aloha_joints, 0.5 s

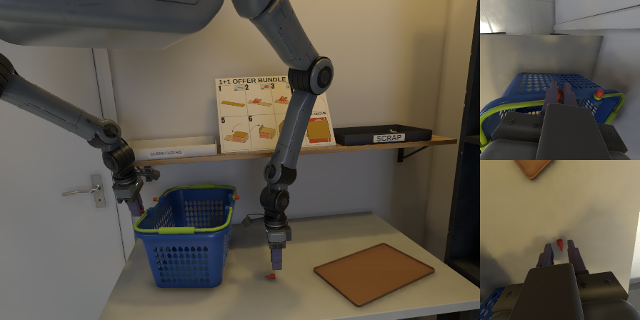R joints 18 57 -97 77 -13 -18 -139, 154 -427 859, 0 0 -100, -84 54 0, 30. L joints 62 -4 -116 62 -38 -24 -154, 462 -97 1015, 28 -20 -94, 76 -55 34, 13. Torso joints 771. Base. Camera -467 66 1372, 83 -51 -23, -53 -85 -5
[1.079, -0.068, -2.022, 1.074, -0.661, -0.415, -2.692, 0.14, 0.320, 1.002, -1.694, 1.346, -0.226, -0.322, -2.434, 0.32, 0.771, 0.000, 0.000, 0.000]

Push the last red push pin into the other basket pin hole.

[1.079, -0.068, -2.022, 1.074, -0.661, -0.415, -2.692, 0.00, 0.292, 0.857, -1.698, 1.109, -0.200, -0.228, -2.445, 0.32, 0.771, 0.000, 0.000, 0.000]
